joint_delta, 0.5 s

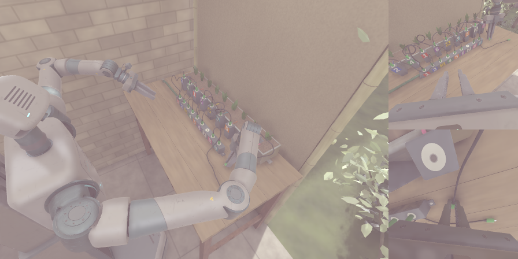R joints 79 27 -79 65 -87 96 -110, 694 -192 17, -23 14 -96, -54 -84 0, 12. L joints 107 84 -100 133 -99 47 20, 553 321 215, 61 -42 -67, -57 -82 0, 30. Torso joints 631. Base. Camera 219 -554 885, 40 56 -73, 81 -59 -1

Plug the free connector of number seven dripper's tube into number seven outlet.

R514521507555498498520488 L500500500501500500500500 B500500500
